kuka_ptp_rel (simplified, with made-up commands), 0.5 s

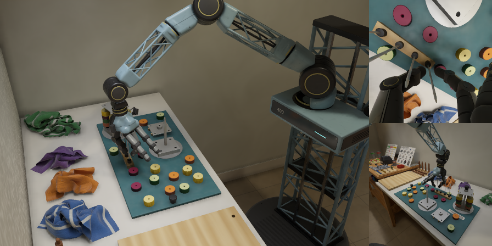R joints 50 58 34 82 -29 55 -124, 724 -349 92, -6 12 -99, -40 91 13, 19, tips 0 -22 176, 30 125 157, 0 20 178, -30 125 157. Torso joints 570. Camera 1274 897 1104, -46 -70 -55, -83 55 0

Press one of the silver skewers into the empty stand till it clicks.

PTP_REL {A1 -0.44, A2 1.62, A3 -0.76, A4 -0.29, A5 -0.59, A6 -1.42, A7 0.13}
GRIP(9.3)
SET_thumb({thumb_x 0.0, thumb_y 3.6, thumb_z -0.2})
SET_index({index_x 0.0, index_y -0.6, index_z -0.2})
SET_middle({middle_x 0.0, middle_y -3.7, middle_z -0.2})
SET_ring({ring_x 0.0, ring_y -0.6, ring_z -0.2})
